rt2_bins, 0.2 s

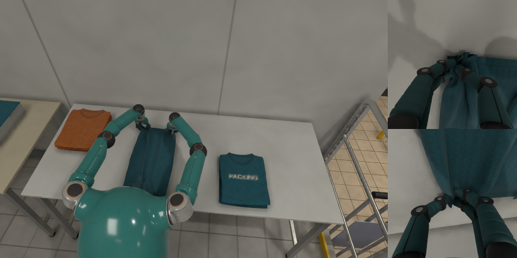R 738 -97 23, 34 13 -93, -7 99 11, 1, tips 0 -10 146, 12 9 147, -12 6 147. L 742 111 19, 22 4 -97, 1 -100 -4, 0, tips 0 13 145, 12 -2 147, -12 -3 146. Base. Camera -393 -305 1332, 67 4 -74, 10 -99 4

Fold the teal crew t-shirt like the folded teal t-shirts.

0 128 128 129 127 127 128 255 128 128 128 128 128 128 128 128 128 128 128 129 127 126 128 255 128 128 128 128 128 128 128 128 128 128 128 128
